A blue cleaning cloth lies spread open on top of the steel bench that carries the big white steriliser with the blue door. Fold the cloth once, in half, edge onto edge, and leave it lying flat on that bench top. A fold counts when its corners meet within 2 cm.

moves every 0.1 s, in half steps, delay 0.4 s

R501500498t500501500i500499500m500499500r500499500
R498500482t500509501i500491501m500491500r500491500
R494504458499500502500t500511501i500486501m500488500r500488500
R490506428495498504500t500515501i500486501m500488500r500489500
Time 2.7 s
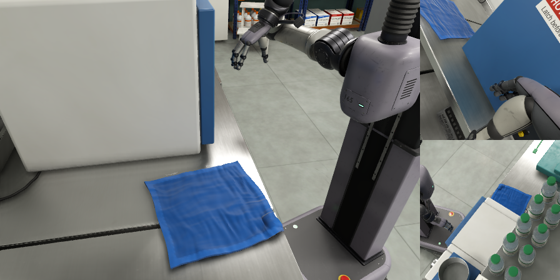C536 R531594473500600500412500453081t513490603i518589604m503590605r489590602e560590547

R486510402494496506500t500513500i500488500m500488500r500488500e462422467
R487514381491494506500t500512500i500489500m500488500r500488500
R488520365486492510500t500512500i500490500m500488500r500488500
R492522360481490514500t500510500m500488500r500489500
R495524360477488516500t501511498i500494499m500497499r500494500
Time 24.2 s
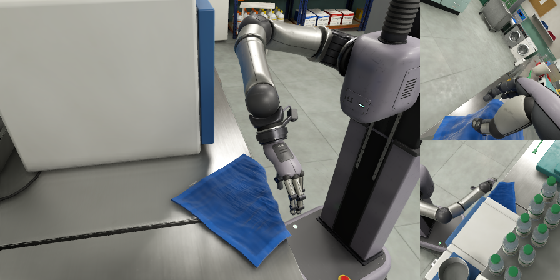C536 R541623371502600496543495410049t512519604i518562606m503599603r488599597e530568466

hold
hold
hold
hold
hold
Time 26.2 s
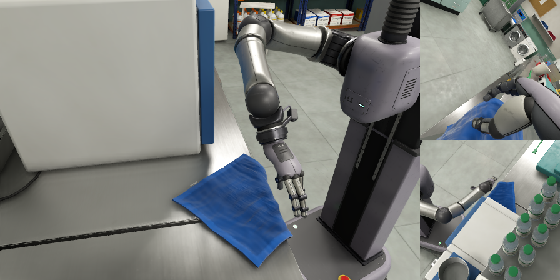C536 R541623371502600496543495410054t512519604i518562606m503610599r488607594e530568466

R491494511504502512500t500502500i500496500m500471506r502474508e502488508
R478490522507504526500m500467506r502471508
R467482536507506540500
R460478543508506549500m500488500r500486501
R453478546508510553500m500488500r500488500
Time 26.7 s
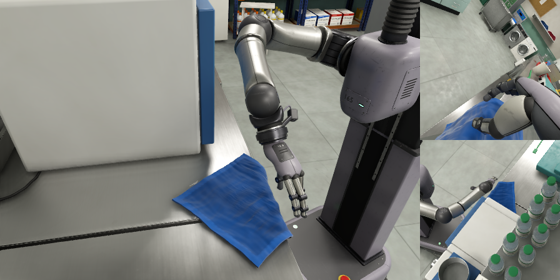C536 R541623371501600496543495410054t512519604i518562606m503610600r488607595e530568466

R449478545505516554500m500488500r500488500
R447480540500524550500m500488500r500488500
R447484530493532546500m500488500r500488500e557424497
R449488519485540533500t500503499i500497499m500501500e552440487
R452492507476544522500t501514496i500492498m500500499e541460482
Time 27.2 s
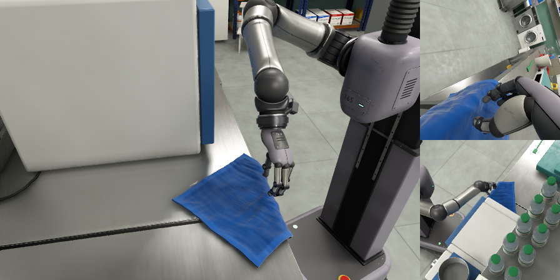C536 R531620380468595502535514408032t512521604i518558606m503573605r489572602e536552471

R456494497470546509500t501500500i500499500m500499500e523482484
R462498489466546501500t501506498i500497499m500493499e501504488
R467500485463546497500t501510497i499494498m500492499e484520492
R472502481461546493500t499494501i500504500m500496500
R476504479459544492500
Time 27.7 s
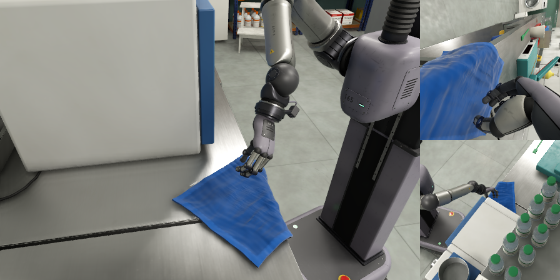C536 R518616385444583507504511401018t513528603i518553604m503564605r489558602e547539469

R478504478461544491500
R480506480462544492500
R482506481462546492500
R486506481464546493500
R489506481464546493500
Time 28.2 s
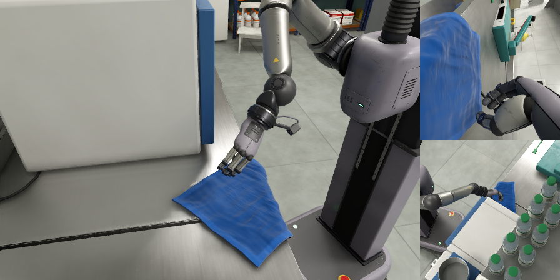C536 R511617382449586501468483407020t512524604i518556605m503557605r489558602e542545468

R491506482464546493500
R491506484464546493500
R493508486465546491500
R494508487465546491500
R496510488468542493500
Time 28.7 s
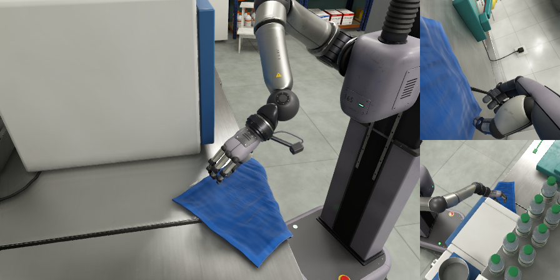C536 R507619377454589494437462432024t512521604i518558605m503557605r489558602e539553462

R497514491474536495500
R497522493482526498500
R499526497489516498500
R501520498
hold
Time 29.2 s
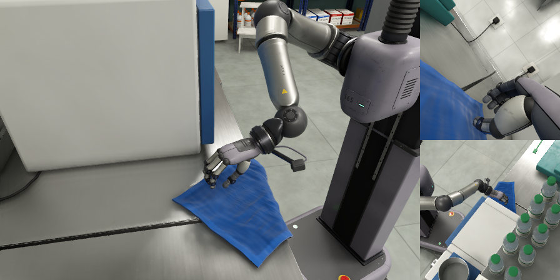C536 R505621374456589485416454470024t512521604i518558605m503557605r489558602e539559454

hold
hold
R502500501
R502508501499500502500
R502514501
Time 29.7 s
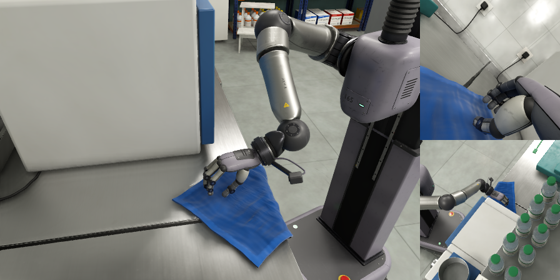C536 R505625373456588484413454481024t512521604i518558605m503557605r489558602e540562451

R500518500
R498514499
R491510496
R483504496
R471498493i500500501
R461494491t501498501
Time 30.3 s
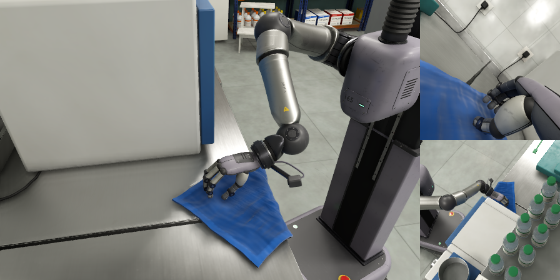C536 R504628373456588483414453482024t512521604i518558605m503557605r489558602e539563451

R447492486
R439488486t501498501
R435484486t500499501
R435482486
R433486485t500501500
